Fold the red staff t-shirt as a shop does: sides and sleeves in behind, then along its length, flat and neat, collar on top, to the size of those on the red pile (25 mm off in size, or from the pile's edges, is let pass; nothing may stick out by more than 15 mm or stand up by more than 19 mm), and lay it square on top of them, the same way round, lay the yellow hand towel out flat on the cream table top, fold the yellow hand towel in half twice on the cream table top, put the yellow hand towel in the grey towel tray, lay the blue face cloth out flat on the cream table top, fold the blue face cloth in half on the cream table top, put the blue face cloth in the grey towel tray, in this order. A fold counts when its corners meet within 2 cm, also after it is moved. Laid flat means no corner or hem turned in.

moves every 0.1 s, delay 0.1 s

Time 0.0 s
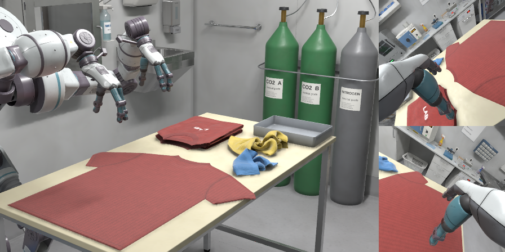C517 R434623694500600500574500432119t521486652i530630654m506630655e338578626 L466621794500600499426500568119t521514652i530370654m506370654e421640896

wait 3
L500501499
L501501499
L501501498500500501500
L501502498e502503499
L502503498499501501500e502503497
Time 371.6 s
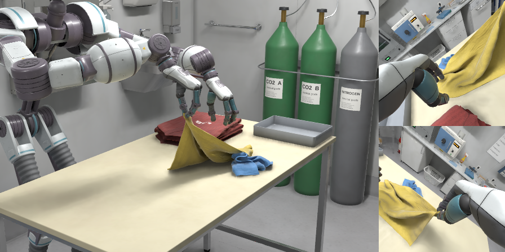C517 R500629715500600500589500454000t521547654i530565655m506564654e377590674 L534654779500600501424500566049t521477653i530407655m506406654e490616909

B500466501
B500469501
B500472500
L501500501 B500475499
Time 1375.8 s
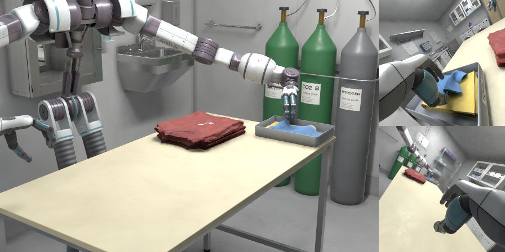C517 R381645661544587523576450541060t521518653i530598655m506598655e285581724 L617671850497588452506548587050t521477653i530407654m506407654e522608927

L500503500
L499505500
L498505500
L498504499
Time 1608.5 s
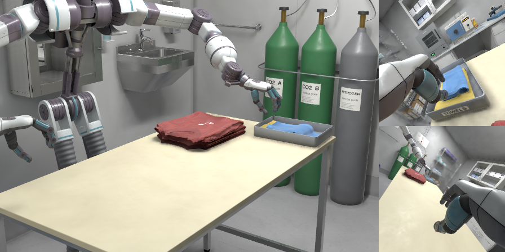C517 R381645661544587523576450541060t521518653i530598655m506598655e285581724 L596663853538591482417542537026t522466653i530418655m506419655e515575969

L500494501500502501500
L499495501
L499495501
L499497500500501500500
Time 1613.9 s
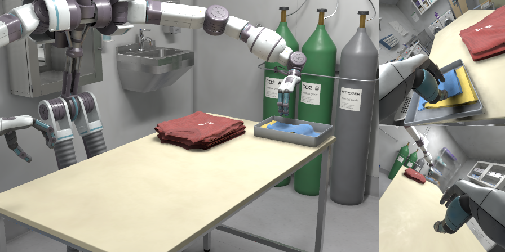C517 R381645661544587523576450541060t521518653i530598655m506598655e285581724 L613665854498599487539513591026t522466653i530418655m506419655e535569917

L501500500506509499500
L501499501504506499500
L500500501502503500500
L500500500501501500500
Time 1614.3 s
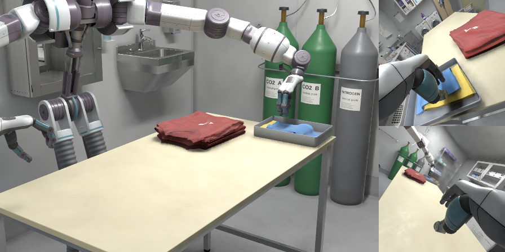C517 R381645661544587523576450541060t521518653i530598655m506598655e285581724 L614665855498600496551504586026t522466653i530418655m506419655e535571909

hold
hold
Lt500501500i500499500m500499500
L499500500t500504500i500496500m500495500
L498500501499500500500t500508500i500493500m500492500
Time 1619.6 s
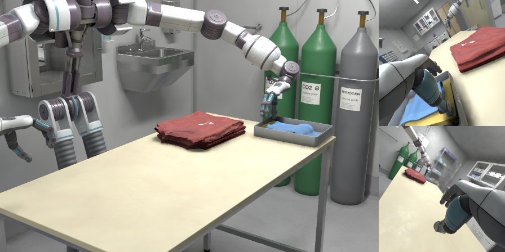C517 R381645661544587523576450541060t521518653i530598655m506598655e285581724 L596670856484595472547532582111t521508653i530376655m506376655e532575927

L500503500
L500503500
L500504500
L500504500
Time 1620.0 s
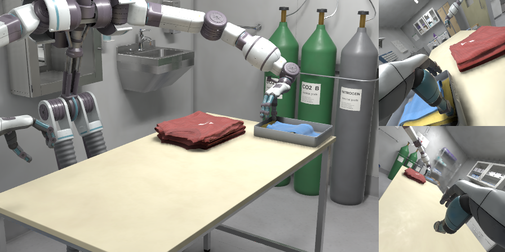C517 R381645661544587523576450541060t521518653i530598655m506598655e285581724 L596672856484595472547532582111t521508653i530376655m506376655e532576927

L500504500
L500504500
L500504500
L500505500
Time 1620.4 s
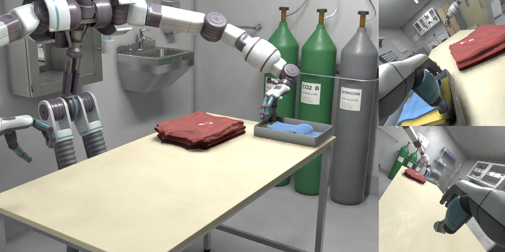C517 R381645661544587523576450541060t521518653i530598655m506598655e285581724 L596674856484595472548532582111t521508653i530376655m506376655e532578925

L500505500
L500505500
L500504500
L500505500
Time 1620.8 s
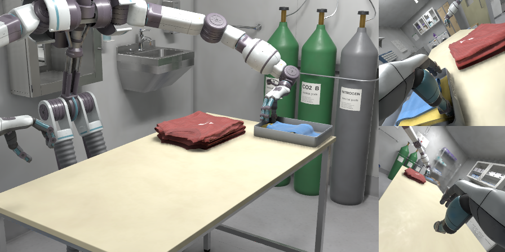C517 R381645661544587523576450541060t521518653i530598655m506598655e285581724 L596675856484595472547532582111t521508653i530376655m506376655e532579925

L500504500
L500504500
L500499500t501501500
hold
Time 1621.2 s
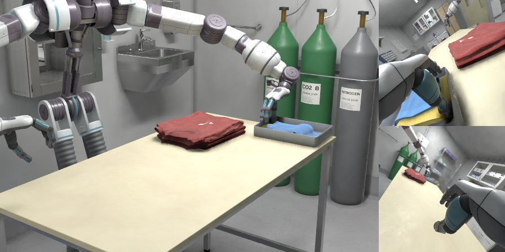C517 R381645661544587523576450541060t521518653i530598655m506598655e285581724 L596677856484595472548532582111t521508653i530376655m506376655e532580924

hold
hold
Lt501501499
hold
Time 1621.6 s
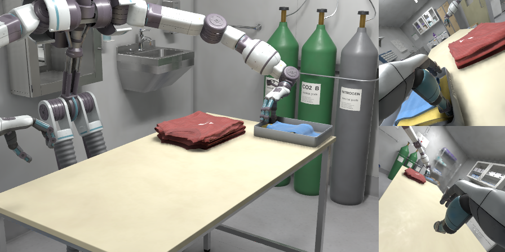C517 R381645661544587523576450541060t521518653i530598655m506598655e285581724 L596676856484595472548532582111t521508654i530376655m506376655e532580924

hold
L500501500499499501500
L500502500
hold
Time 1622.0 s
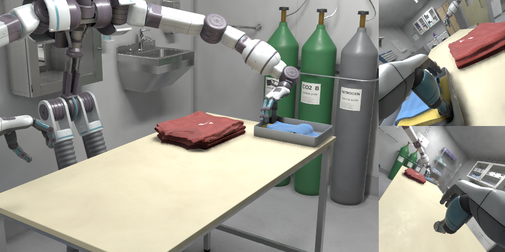C517 R381645661544587523576450541060t521518653i530598655m506598655e285581724 L596676856484595472547533582112t521509653i530376655m506376655e532580924

hold
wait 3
Lt501500501
hold
hold
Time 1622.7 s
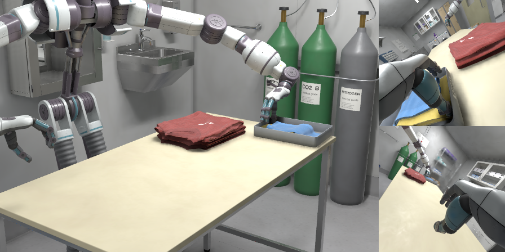C517 R381645661544587523576450541060t521518653i530598655m506598655e285581724 L596677856484595472547533582112t521508653i530376655m506376655e532580924

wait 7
Lt501501499
hold
hold
hold
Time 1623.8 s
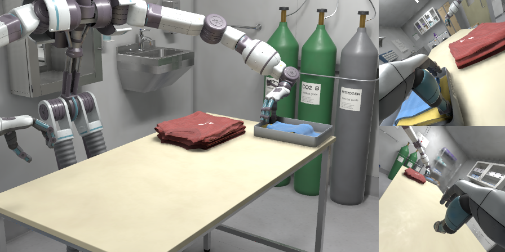C517 R381645661544587523576450541060t521518653i530598655m506598655e285581724 L596677856484595472547533582111t521508653i530376655m506376655e532580924

Lt502501500
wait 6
Lt501500501
hold
hold
hold
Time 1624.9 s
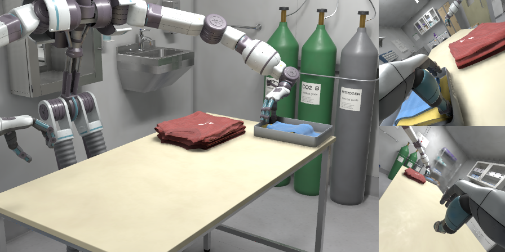C517 R381645661544587523576450541060t521518653i530598655m506598655e285581724 L596676856484595472547533582111t521508653i530376655m506376655e532580924

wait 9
L500500500t501501499
L500498500
L500496501
L500494500
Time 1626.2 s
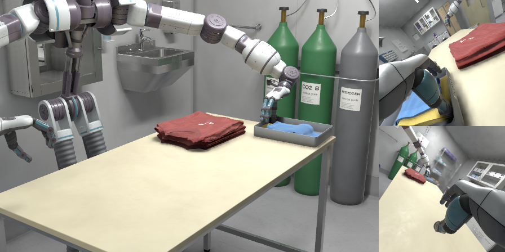C517 R381645661544587523576450541060t521518653i530598655m506598655e285581724 L596676856484595472547533582112t522509653i530376655m506376655e532580925

L500493500
L500493500
L500493501t499500501
L500493501
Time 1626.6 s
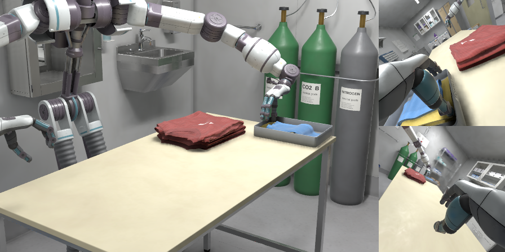C517 R381645661544587523576450541060t521518653i530598655m506598655e285581724 L596673856484594471547533582112t522509653i530376655m506376655e532578926

L500494500
L500495499t500499500
L501495500
L501493501500501500500
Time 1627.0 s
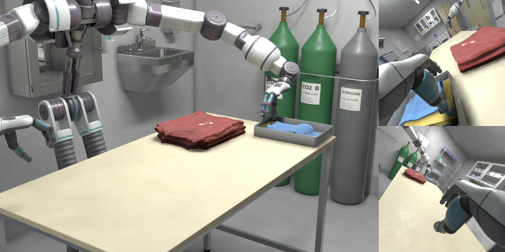C517 R381645661544587523576450541060t521518653i530598655m506598655e285581724 L596670856484594471547533582112t521508653i530376655m506376655e532576928

L501492501
L501492500
L500495500
L500498500
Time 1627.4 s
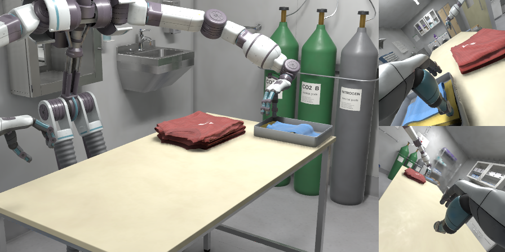C517 R381645661544587523576450541060t521518653i530598655m506598655e285581724 L597667856484594471547533582112t521508653i530376655m506376655e532574928

hold
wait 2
L502499500501500499500
L503497500502500499500
L504496499502500499500
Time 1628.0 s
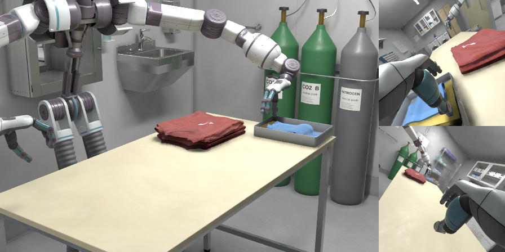C517 R381645661544587523576450541060t521518653i530598655m506598655e285581724 L597667856484595472547532582112t521508653i530376655m506376655e532574929

L504497499502500499500
L504497499503500499500
L505496500503500498500
L505496499502500498500
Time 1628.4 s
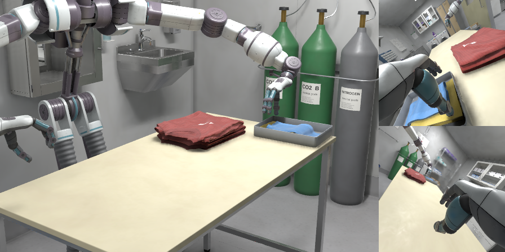C517 R381645661544587523576450541060t521518653i530598655m506598655e285581724 L599665856485596475548529583112t521508653i530376655m506376655e533572927

L504497499502501499500
L504497499503501499500
L505497499503500498500
L505497499503500498500
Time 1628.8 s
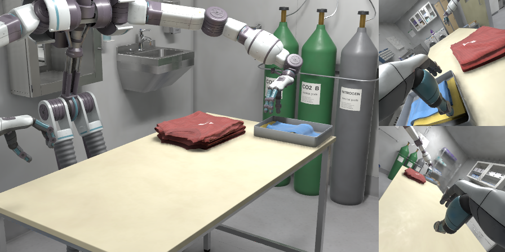C517 R381645661544587523576450541060t521518653i530598655m506598655e285581724 L601663856488597479549524584112t521508653i530376655m506376655e533570926

L505497500
L505497499502500499500
L505499499503500498500
L505499499503500498500
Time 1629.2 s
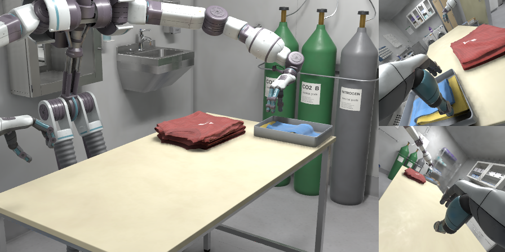C517 R381645661544587523576450541060t521518653i530598655m506598655e285581724 L603662856489598482550521584112t521508653i530376655m506376655e534570924

L505499499503500499500
L506499499502500499500
L506500499502501498500
L505501499503501498500
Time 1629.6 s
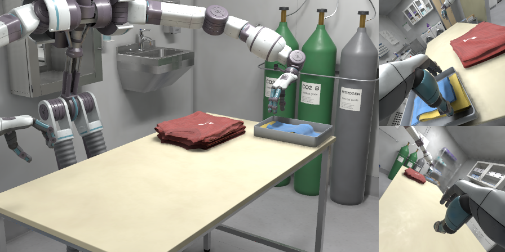C517 R381645661544587523576450541060t521518653i530598655m506598655e285581724 L606662856491599486550516585112t521508653i530376655m506376655e534569921

L505501499
L506501499502500499500
L505502499502500499500
L505502499503500498500
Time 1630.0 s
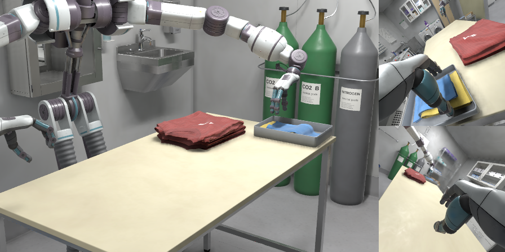C517 R381645661544587523576450541060t521518653i530598655m506598655e285581724 L608662856493599489551512585112t521508653i530376655m506376655e535570918

L505502499
L505501498502501499500
L505502499502501499500
L506502499503500498500
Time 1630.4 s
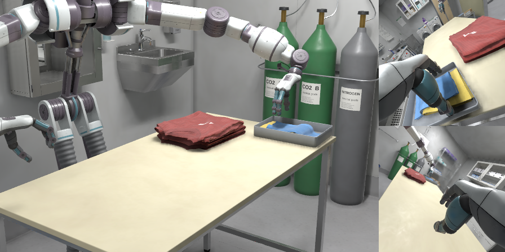C517 R381645661544587523576450541060t521518653i530598655m506598655e285581724 L610663855495600493552509585112t521508653i530376655m506376655e535571914

L506502499
L505501498502500499500
L504502499502500499500
L503501499
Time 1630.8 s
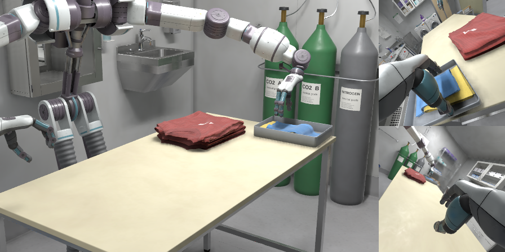C517 R381645661544587523576450541060t521518653i530598655m506598655e285581724 L613664855497600496552504585112t521508653i530376655m506376655e535572909

hold
L500500500500501499500
hold
L500500500500500500500
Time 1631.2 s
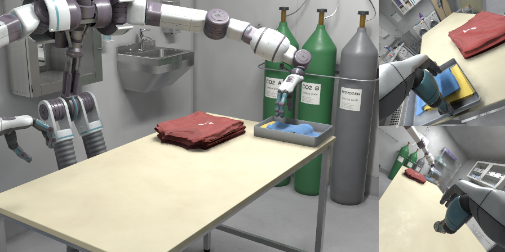C517 R381645661544587523576450541060t521518653i530598655m506598655e285581724 L614664855498600497552504585112t521508653i530376655m506376655e535572908

L499500500
L497500499499500501500
L496499499499500502500
L495500500499500502500
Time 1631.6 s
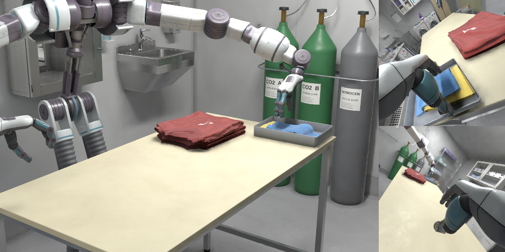C517 R381645661544587523576450541060t521518653i530598655m506598655e285581724 L613664854498600496553504585112t521508653i530376655m506376655e535572909

L494500500498500502500
L494499500498499502500
L495500500498499502500
L495499500498500502500
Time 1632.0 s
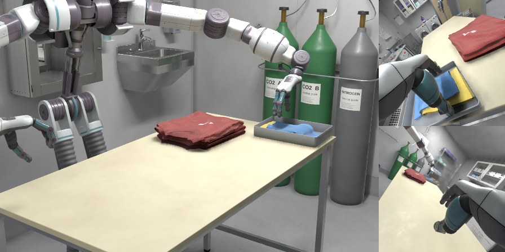C517 R381645661544587523576450541060t521518653i530598655m506598655e285581724 L610664854494600494552508585112t521508653i530376655m506376655e535571912

L494501500498500502500
L495500500498500502500
L495500501498500502500
L495500500498500503500
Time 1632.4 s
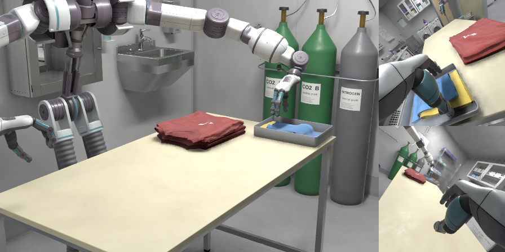C517 R381645661544587523576450541060t521518653i530598655m506598655e285581724 L608664854492599491552512585112t521508653i530376655m506376655e535572914

L495500500
L495500500499500502500
L495499501498500502500
L494500500498500503500
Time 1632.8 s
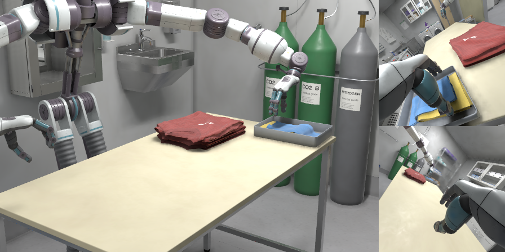C517 R381645661544587523576450541060t521518653i530598655m506598655e285581724 L606664854489599489551515585112t521508653i530376655m506376655e534572915

L494500500498500503500
L495500501498500502500
L495500502498500502500
L495500502498500503500
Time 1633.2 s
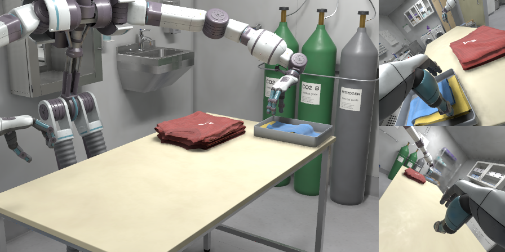C517 R381645661544587523576450541060t521518653i530598655m506598655e285581724 L603664854485598486550519584112t521508653i530376655m506376655e534573917

L495501502498500503500
L495501502498500503500
L496501503498500503500
L496502503499500503500
